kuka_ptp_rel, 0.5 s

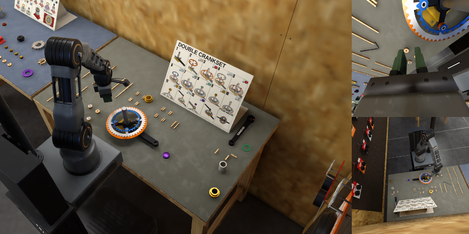R joints -25 16 130 -1 34 70, 366 143 133, 0 -1 -100, -70 -72 1, 22. Torso joints 584. Base. Camera -302 -723 1273, 51 36 -78, 58 -82 0

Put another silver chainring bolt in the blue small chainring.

PTP_REL {A1 -13.23, A2 13.80, A3 -9.44, A4 -0.04, A5 -4.48, A6 -19.63}
